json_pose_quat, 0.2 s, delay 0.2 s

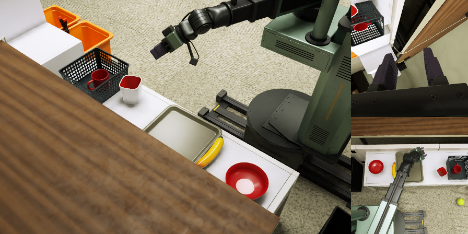R 366 592 819, 58 54 -61, -41 84 35, 45. Camera -316 1333 1546, 43 -53 -73, -78 -63 0
{"arm": {"position": [0.366, 0.592, 0.819], "rotation": [0.365, -0.129, 0.887, 0.251], "gripper": 0.045}}

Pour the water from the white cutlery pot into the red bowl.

{"arm": {"position": [0.491, 0.585, 0.825], "rotation": [0.432, -0.169, 0.871, 0.162]}}
